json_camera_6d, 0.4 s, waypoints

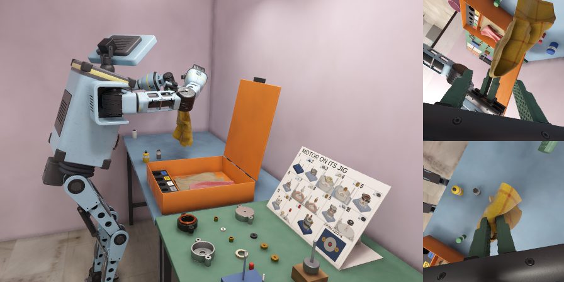R -163 -225 1781, -40 81 43, 47 -22 85, 11. L -226 -278 1872, 30 68 -67, 80 20 56, 62. Base. Camera 642, 5 -96 -28
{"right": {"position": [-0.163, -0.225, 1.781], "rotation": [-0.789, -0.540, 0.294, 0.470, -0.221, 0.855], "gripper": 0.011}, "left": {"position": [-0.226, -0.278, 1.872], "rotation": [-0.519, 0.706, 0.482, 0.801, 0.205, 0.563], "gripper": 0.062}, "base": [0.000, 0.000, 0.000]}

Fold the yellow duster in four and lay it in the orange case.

{"right": {"position": [-0.163, -0.225, 1.781], "rotation": [-0.788, -0.541, 0.293, 0.470, -0.221, 0.855], "gripper": 0.006}, "left": {"position": [-0.209, -0.265, 1.866], "rotation": [-0.524, 0.696, 0.491, 0.830, 0.289, 0.476], "gripper": 0.057}, "base": [0.000, 0.000, 0.000]}
